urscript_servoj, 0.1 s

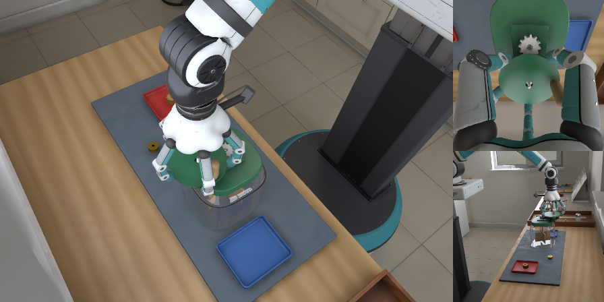R joints 2 50 81 0 48 -36, 686 -26 218, 0 0 -100, 83 56 0, 100, tips 0 -57 146, 56 -19 146, 35 48 146, -34 46 146, -53 -18 146. Torso joints 826. Base. Camera 874 262 766, -37 -42 -83, -80 60 6
servoj([0.0423, 0.8740, 1.4217, 0.0007, 0.8438, -0.6349])
rq_move(94)
set_thumb([0.000, -0.057, 0.146])
set_index([0.056, -0.019, 0.146])
set_middle([0.035, 0.048, 0.146])
set_ring([-0.034, 0.046, 0.146])
set_little([-0.053, -0.018, 0.146])
set_torso([0.826])
set_base([0.000, 0.000, 0.0000])

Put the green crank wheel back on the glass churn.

servoj([0.0423, 0.8820, 1.4195, 0.0012, 0.8370, -0.6351])
rq_move(118)
set_thumb([0.000, -0.032, 0.142])
set_index([0.015, -0.002, 0.133])
set_middle([0.011, 0.013, 0.135])
set_ring([-0.009, 0.012, 0.134])
set_little([-0.013, -0.004, 0.133])
set_base([0.000, 0.000, -0.0001])
